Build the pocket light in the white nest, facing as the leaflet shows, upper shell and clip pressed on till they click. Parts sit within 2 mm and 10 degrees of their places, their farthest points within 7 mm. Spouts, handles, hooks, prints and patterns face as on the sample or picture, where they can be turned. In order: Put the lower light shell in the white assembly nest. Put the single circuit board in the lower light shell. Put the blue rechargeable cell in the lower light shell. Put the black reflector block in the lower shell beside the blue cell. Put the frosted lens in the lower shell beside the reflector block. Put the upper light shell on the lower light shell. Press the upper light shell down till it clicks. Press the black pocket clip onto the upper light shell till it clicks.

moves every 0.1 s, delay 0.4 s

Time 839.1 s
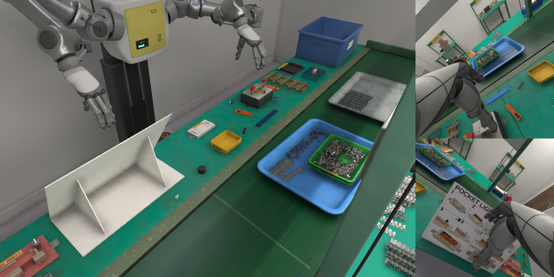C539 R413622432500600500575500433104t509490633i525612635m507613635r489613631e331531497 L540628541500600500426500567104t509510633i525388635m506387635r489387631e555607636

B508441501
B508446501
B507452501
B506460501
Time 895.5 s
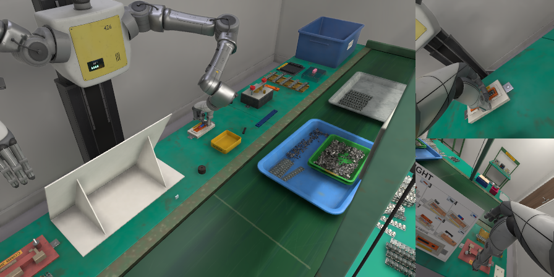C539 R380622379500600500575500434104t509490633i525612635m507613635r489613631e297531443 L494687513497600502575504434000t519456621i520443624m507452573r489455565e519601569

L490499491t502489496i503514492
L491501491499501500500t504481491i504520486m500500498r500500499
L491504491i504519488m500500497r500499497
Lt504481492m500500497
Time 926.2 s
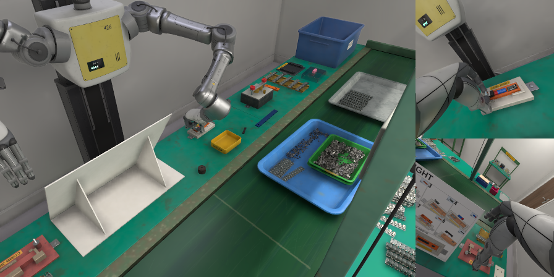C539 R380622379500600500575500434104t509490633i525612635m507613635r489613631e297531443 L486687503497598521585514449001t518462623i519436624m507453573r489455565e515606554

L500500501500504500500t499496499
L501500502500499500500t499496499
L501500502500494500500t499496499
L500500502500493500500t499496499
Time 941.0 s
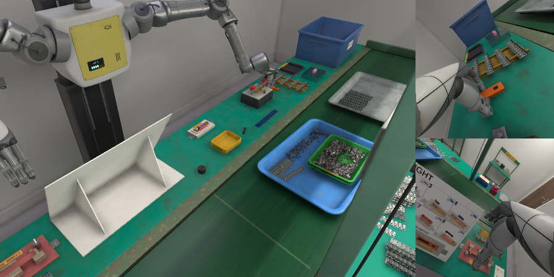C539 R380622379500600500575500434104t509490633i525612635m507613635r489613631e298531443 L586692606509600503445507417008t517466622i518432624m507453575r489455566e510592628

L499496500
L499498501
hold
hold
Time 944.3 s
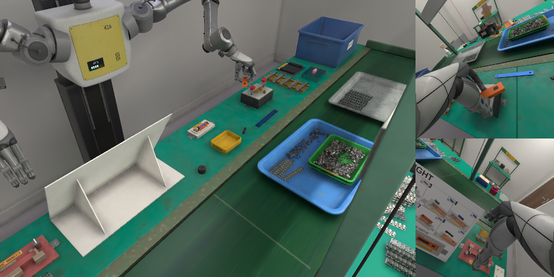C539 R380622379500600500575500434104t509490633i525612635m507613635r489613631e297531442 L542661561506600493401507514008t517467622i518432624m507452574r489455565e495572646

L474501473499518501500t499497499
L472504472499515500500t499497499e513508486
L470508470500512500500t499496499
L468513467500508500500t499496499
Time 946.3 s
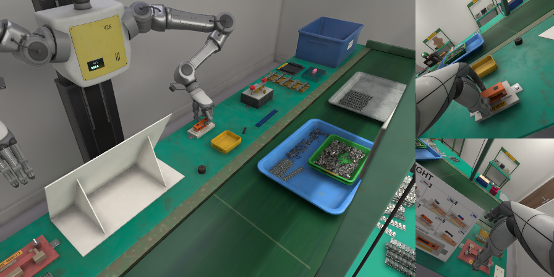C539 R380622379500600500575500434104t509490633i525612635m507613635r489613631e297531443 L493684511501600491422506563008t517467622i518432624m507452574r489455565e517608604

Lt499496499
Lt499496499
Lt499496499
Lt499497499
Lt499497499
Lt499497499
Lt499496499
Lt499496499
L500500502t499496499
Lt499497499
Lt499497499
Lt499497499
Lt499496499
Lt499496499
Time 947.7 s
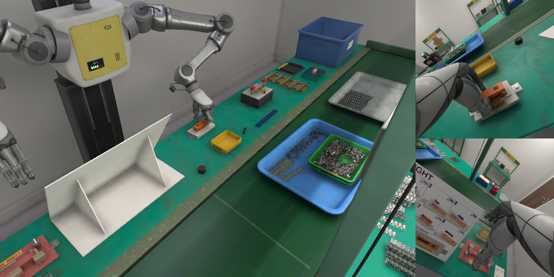C539 R380622379500600500575500434104t509490633i525612635m507613635r489613631e297531443 L493685511500600491422506563008t517467622i518432624m507452574r489455565e517609604

L500500503t499497499
L500501503t499497499
L500502502t499497499
Lt499496499
L500501500t499496499
Lt499497499
L499500501t499497499
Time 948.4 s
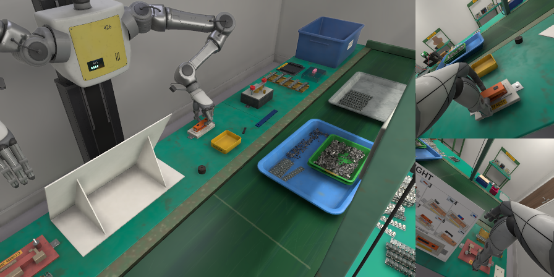C539 R380622379500600500575500434104t509490633i525612635m507613635r489613631e297531443 L493685512500600491422506563008t517467622i518432624m507452574r489455565e517609605

L499500502500501500500t499497499
Lt499497499
Lt499496499
L500500501t499496499
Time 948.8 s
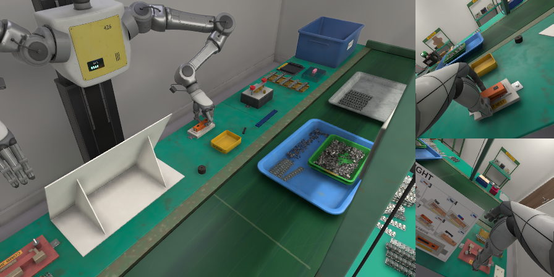C539 R380622379500600500575500434104t509490633i525612635m507613635r489613631e297531443 L494686512500600491422506563008t517467622i518432624m507452574r489455565e517609605

L500501501t499497499
L500501500499499500500t499497499
Lt499497499
L499500501500500499500t499497500
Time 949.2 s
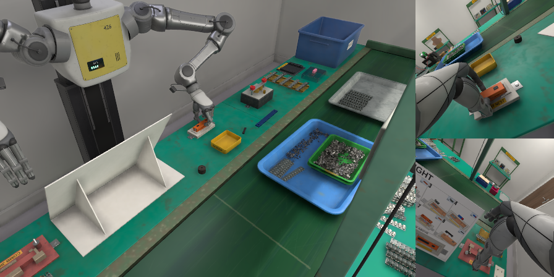C539 R380622379500600500575500434104t509490633i525612635m507613635r489613631e297531443 L493686512500600491423506563008t517467622i518432624m507452574r489455565e517609605

Lt499496500
L499501501t499496499
Lt499496499
L500500501t499497499
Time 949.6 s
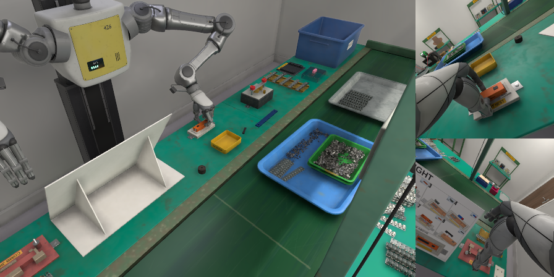C539 R380622379500600500575500434104t509490633i525612635m507613635r489613631e297531443 L493687512500600490422506563008t517467622i518432624m507452574r489455565e517610605

Lt499497499
Lt499497499
Lt499497499
Lt499497499
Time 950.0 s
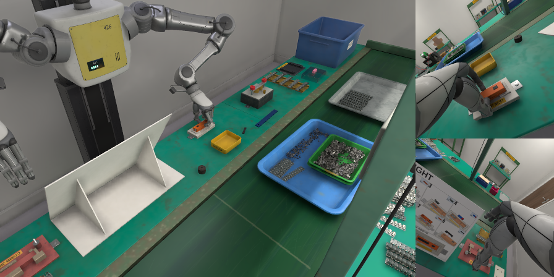C539 R380622379500600500575500434104t509490633i525612635m507613635r489613631e297531443 L493687512501600491423507563008t517467622i518432624m507452574r489455565e517610605

Lt499497499
Lt499497499
Lt499497499
Lt499498500i500502499
Lt500500501i500501500
Lt500501500i500499500
Li500499500
Lt500501500i500498500
Lt500502500
Lt499505500i499496500
Lt499504500m500500501r500500501
Lm500500504r500501503
Lm500501505r500501505
Lm500500505
Lm500500503r500500503
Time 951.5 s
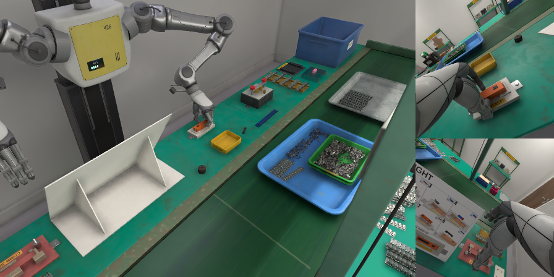C539 R380622379500600500575500434104t509490633i525612635m507613635r489613631e297531443 L493687512501600491423507563013t516470622i518429624m507452574r489455565e517610605

hold
hold
L500496501
L500492501
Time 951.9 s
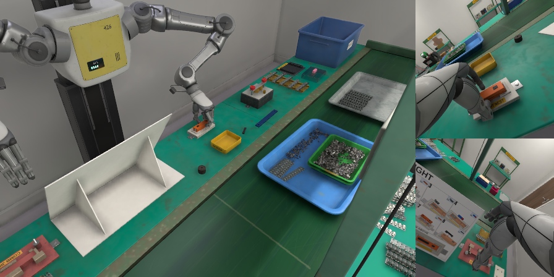C539 R380622379500600500575500434104t509490633i525612635m507613635r489613631e297531443 L493687512501600491423507563016t516472622i517427624m507453579r489456570e517610605

L499491501e502492500
L499492501e502491497
L500494501e501495499
hold
hold
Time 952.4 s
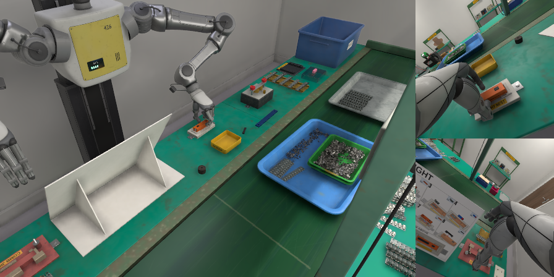C539 R380622379500600500575500434104t509490633i525612635m507613635r489613631e297531443 L494685512501600491423507563016t516472622i517427624m507453580r489456571e517609605

Lt500498500i500502500
Lt501495500i501506500
hold
Lt501495500i501506500
Lt501495500i501506500
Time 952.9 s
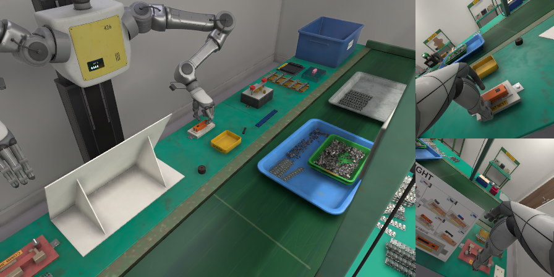C539 R380622379500600500575500434104t509490633i525612635m507613635r489613631e297531443 L493684512501600491423507563016t516472622i517427624m507453580r489456571e517607605

Lt501495500i501506500
Lt501495500i500506500
Lt501495500i500506500
Lt501495500i500506500
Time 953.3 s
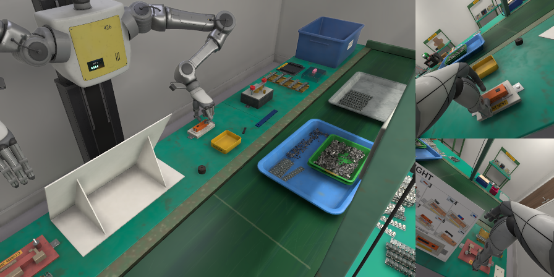C539 R380622379500600500575500434104t509490633i525612635m507613635r489613631e297531443 L494684512501600491423507563009t517468622i518432624m507453580r489456571e517607605

Lt501495500i501506499
L499500500t501495500
L499500499t500499499i500502499
L498500499t500494497i501507496m500500499r500500499
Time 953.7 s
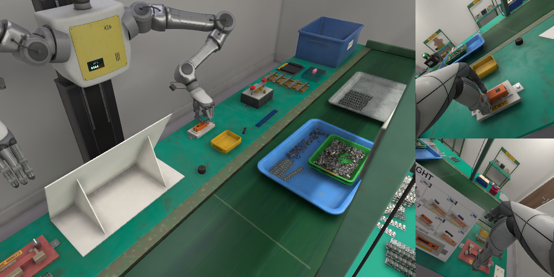C539 R380622379500600500575500434104t509490633i525612635m507613635r489613631e297531443 L494684512501600491423507563000t518462622i519439624m507453580r489456571e517607605

L498501499t501497499i501504498m500500496r500500497
L498503499
L499505500m500500497r500500497
L499506500m500500497r500499497
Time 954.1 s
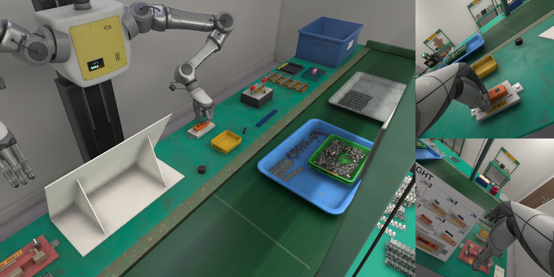C539 R380622379500600500575500434104t509490633i525612635m507613635r489613631e297531443 L493684512501600491423507563000t518457623i520444624m507453580r489456571e517608605

L500508501t501489496i502510495
L500511501t502482492i503517490m500500497r500499498
L500514501t502478490i503520487m500500497r500499497
L500516501t502479491m500500497
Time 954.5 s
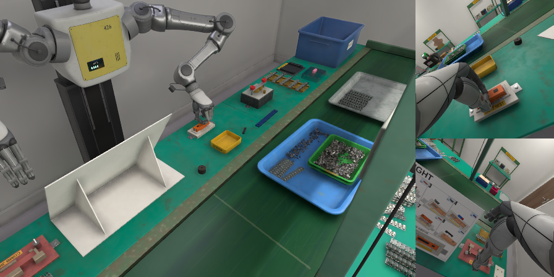C539 R380622379500600500575500434104t509490633i525612635m507613635r489613631e297531443 L493685511501600491423507563000t518457622i520445623m507453576r489456568e517609604

L500516502t502479492m500500497r500499497
L500517502t502479493m500500497r500499497
Lt502479493i503518490m500499498
Lt499505503i499497503m499500510r501503510
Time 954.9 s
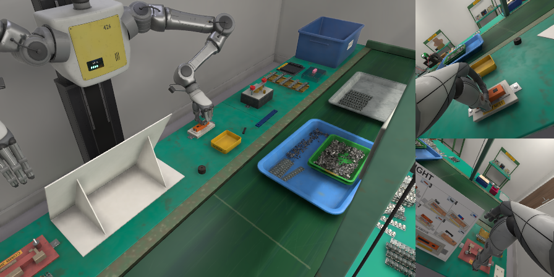C539 R379622379500600500575500434104t509490633i525612635m507613635r489613631e297531442 L493686511501599490423507563000t519456620i522447622m507453573r489455565e517610604

L500518502t500502503i499498503
Lr500502509
L500517503t499502504
L500515503m500500501
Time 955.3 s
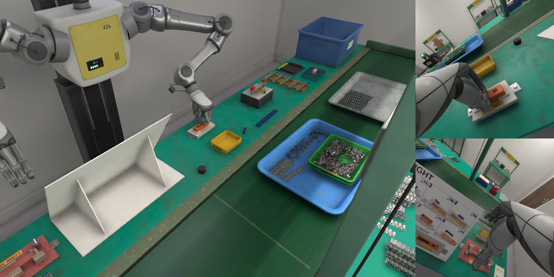C539 R379622379500600500575500434104t509490633i525612635m507613635r489613631e297532442 L493686511501599490423508563000t519456619i521447621m507452569r489454561e517610604

L500513503
L500509503t499505503i499496503
L499503503t499501501i500500501r500500499e501499497
L499496502t499503502i499496502
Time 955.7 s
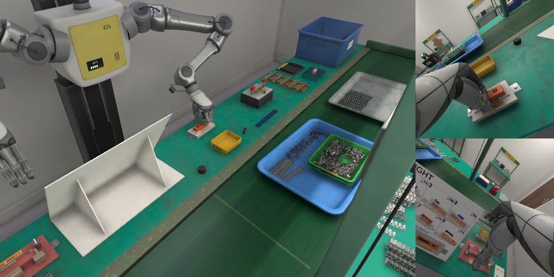C539 R379622379500600500575500434104t509490633i525612635m507613635r489613631e297532442 L493686510501599490423507563000t519457619i521447620m506453579r489457571e517610604

L500489502t498506503i498490503
L501483502t499508502i498486502r500500501
L503481502500499500500t500502501i499494501r500500501
L510482502500497500500t500502500i499495500
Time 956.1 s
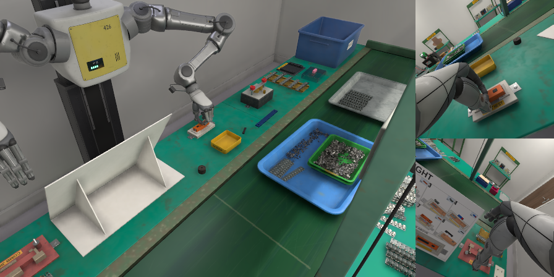C539 R380622378500600500575500434104t509490633i525612635m507613635r489613631e297532442 L493686511501600491423506563000t518459620i521446621m506453580r489457571e517610604

L519485501501496500500t499503500i499496500
L531489502502493500500i499496500e501481504
L541492504502490499500e501479505
L547495504502489499500t500501500
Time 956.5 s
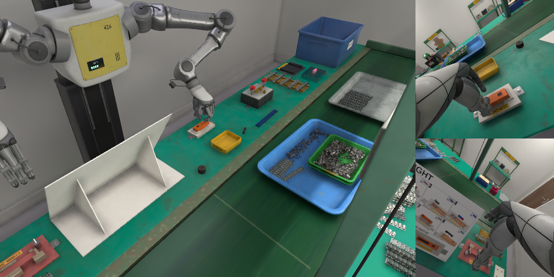C539 R380622379500600500575500434104t509490633i525612635m507613635r489613631e297531443 L494679511501600491422506562005t517465622i519435623m506453580r489457571e518606605

L550498504502488499500
L551501504502488499500
L550506505502488499500
L545510504501490499500
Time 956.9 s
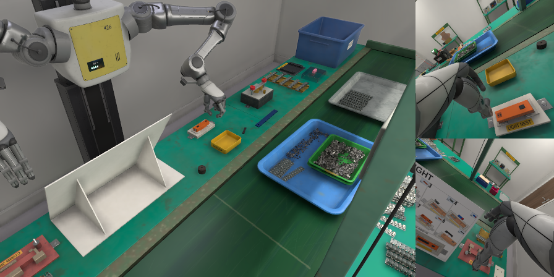C539 R380622379500600500575500434104t509490633i525612635m507613635r489613631e297531443 L508675512502600494415505553010t517468622i518431623m506453580r489457571e518598607

L539513504501491499500e502504491
L528514503501493500500
L519513502501495499500
L509510502
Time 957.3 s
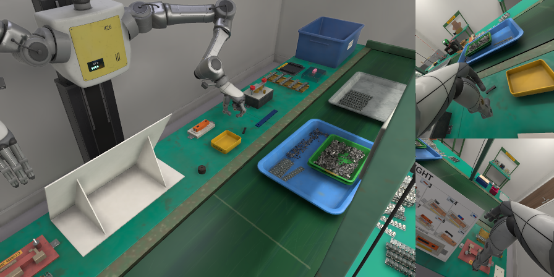C539 R380622379500600500575500434104t509490633i525612635m507613635r489613631e297531443 L527676513503600497408504540010t517468622i518431624m506453580r489457571e518595607

L502505501
L499502501
hold
hold
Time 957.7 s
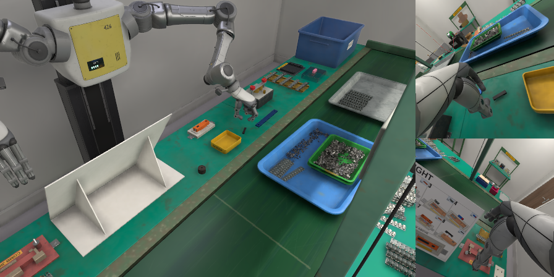C539 R380622379500600500575500434104t509490633i525612635m507613635r489613631e297531443 L541683514503600499405504530010t517468622i518431624m506453580r489457571e518596605

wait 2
L499500497
L498502494
L496504488500500501500
L495506485
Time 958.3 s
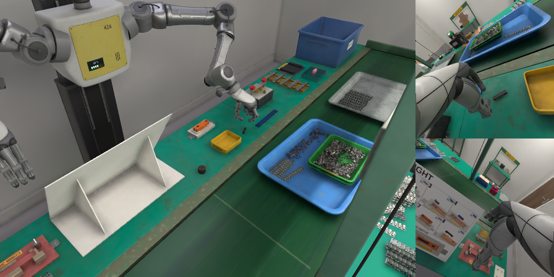C539 R380622379500600500575500434104t509490633i525612635m507613635r489613631e297531443 L541684514504600499405504530010t517468622i518431624m506453580r489457571e518598604

L496507484
L496508487
L497510491
L498510497e501505491
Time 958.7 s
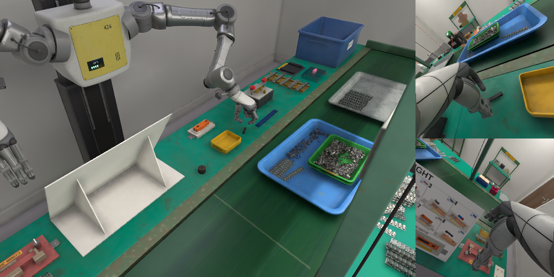C539 R380622379500600500575500434104t509490633i525612635m507613635r489613631e297531443 L540685510503600499405503530010t517468622i518431624m506453580r489457571e519599602

L499510500e500505496
L500507501e500504496
L500505501e500503497
Le500503497
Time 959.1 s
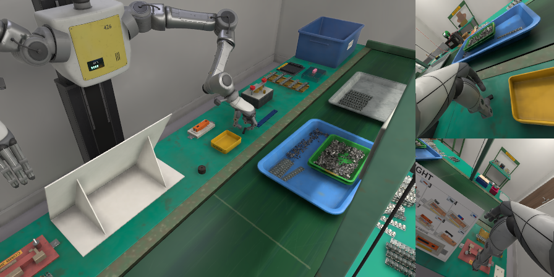C539 R380622379500600500575500434104t509490633i525612635m507613635r489613631e297531443 L539689505503600499404503529010t517468622i518431624m506453580r489457571e519603596

hold
hold
L499500501t500499500i500501500
Lt501496500i501505500
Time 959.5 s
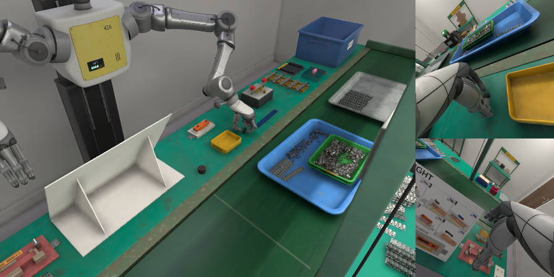C539 R380622379500600500575500434104t509490633i525612635m507613635r489613631e297531443 L539692505503600499404503529010t517468622i518431624m506453580r489457571e520604594

hold
Lt501495500i501505500
Lt501496500i500505500
Lt501496500i500505500
Lt501496500i500505500
Lt501496500i501505500
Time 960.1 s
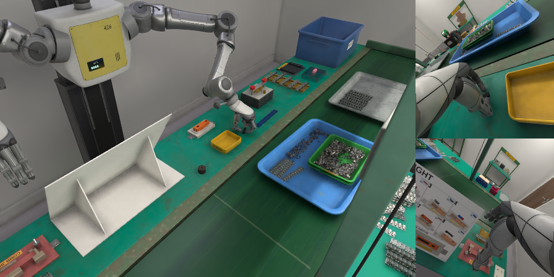C539 R380622379500600500575500434104t509490633i525612635m507613635r489613631e297531443 L539692505503600499405503530005t517465622i519434624m506453580r489457571e519605594

Lt501496501i501505500
Lt500498499i500503498r500500499
Lt500495498i500505497m500500497r500500497
hold
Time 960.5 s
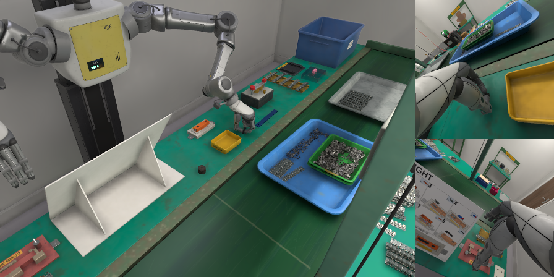C539 R380622379500600500575500434104t509490633i525612635m507613635r489613631e297531443 L539692505503600499405503530000t518461622i519439624m506453580r489457571e519605594

Lt501493498i501506498m500500496r500500497
Lt501493498m500500497r500500497
hold
Li501506497m500500497r500500497
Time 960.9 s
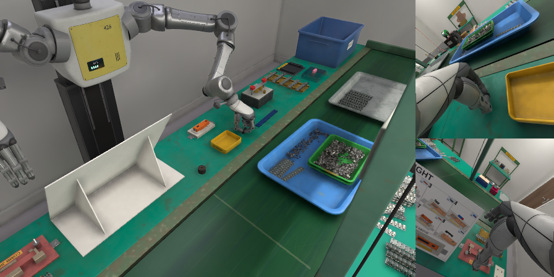C539 R380622379500600500575500434104t509490633i525612635m507613635r489613631e297531443 L539692505503600499405503530000t518460623i519441624m507453579r489457570e519605594

hold
L500500501m500500497r500499497
L500498501m500500497
L500496501
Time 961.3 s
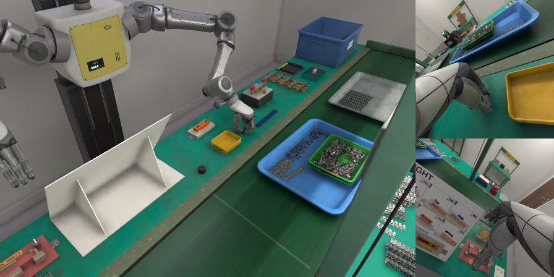C539 R380622379500600500575500434104t509490633i525612635m507613635r489613631e297531443 L539692505503600499405503530000t518460623i519441624m507453575r489457566e519605594

L500492501m500499498r500499499
L500489501
L500490500
L500493500
L499496501
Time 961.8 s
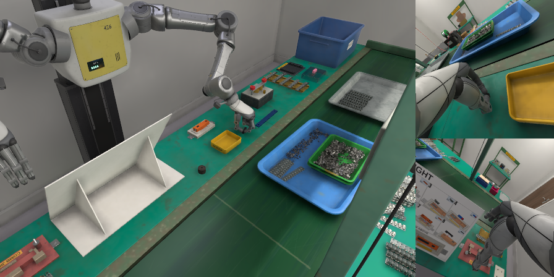C539 R380622379500600500575500434104t509490633i525612635m507613635r489613631e297531443 L539692505503600499405503530000t518460623i519441624m507453571r489456563e519604595

hold
hold
hold
L500498501
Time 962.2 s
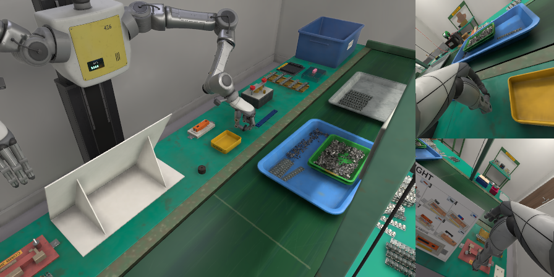C539 R380622379500600500575500434104t509490633i525612635m507613635r489613631e297531443 L539688505503600499405503530000t518460623i519441624m507452570r489455562e520602595

L500495501500501500500
L499492501500504501500
L497491501500507501500
L496490502501511502500
L495490502501514503500
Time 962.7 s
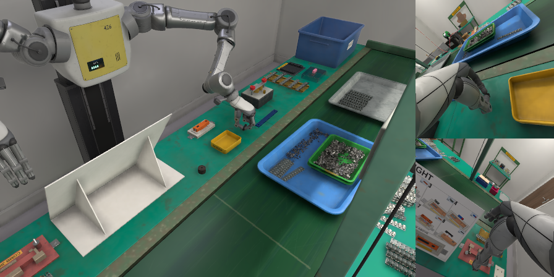C539 R380622379500600500575500434104t509490633i525612635m507613635r489613631e297531443 L539687505503600499405503530000t518460623i519441624m507452570r489455562e520602595

L494491502501517504500
L494493502502518504500e499485508
L494493502502519503500e500484506
L494492502502518503500
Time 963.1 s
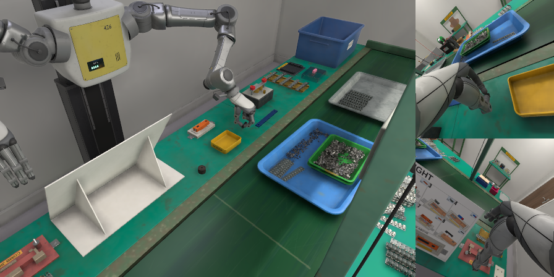C539 R380622379500600500575500434104t509490633i525612635m507613635r489613631e297531443 L538684505501600500409501541000t518460623i519441624m507452570r489455562e520599598

L494493502502518504500
L494492502502519503500
L493493502503519503500
L493493502503518503500
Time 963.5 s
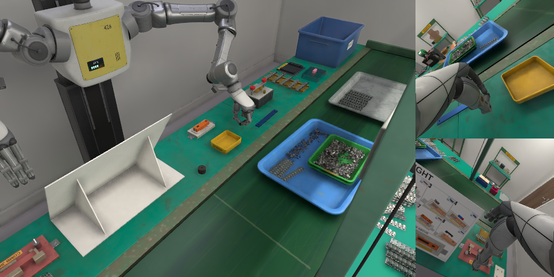C539 R380622379500600500575500434104t509490633i525612635m507613635r489613631e297531443 L535681506497600503423495564000t518460623i519441624m507452570r489455562e519593602

L493493501503518502500
L493493501503519502500
L493493502503519502500e500480490
L493494502502518501500e500482489
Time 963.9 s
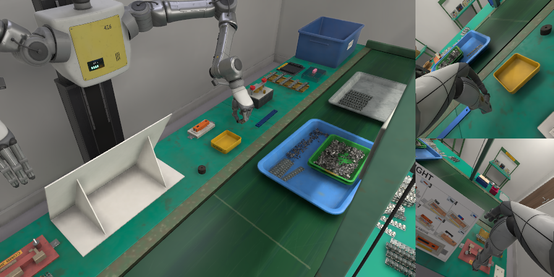C539 R380622379500600500575500434104t509490633i525612635m507613635r489613631e297531443 L532678507494599509444489582000t518460623i519441624m507452570r489455562e519587604

L492496502501518500500e499484493
L491498503500519500500
L490499504499519500500
L490498503499519500500
